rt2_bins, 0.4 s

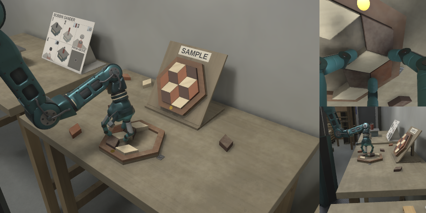R 398 130 45, -13 20 -97, -44 87 23, 59, tips 0 -38 152, 32 18 152, -34 19 152. Base. Camera 307 -878 747, 21 83 -51, 96 -27 -4

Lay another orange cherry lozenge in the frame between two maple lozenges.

0 128 127 141 128 128 128 154 128 128 128 128 128 128 129 127 128 128 128 128
